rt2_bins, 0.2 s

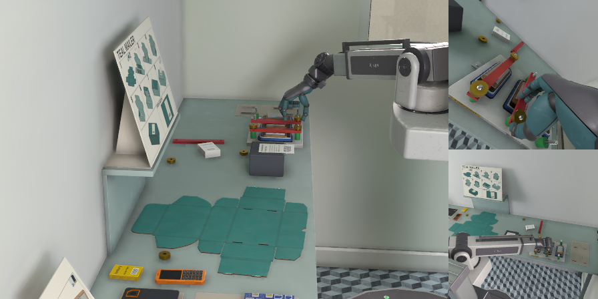R 477 -402 68, 0 0 -100, 100 10 0, 50, tips 14 12 123, 24 77 123, 6 77 123, -9 32 79, -18 32 70. Base. Camera 249 2149 941, 17 -91 -37, -98 -19 0

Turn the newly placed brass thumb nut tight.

0 141 133 128 128 128 128 134 128 129 128 128 128 128 128 128 128 128 128 128 128 128 128 128 128 128
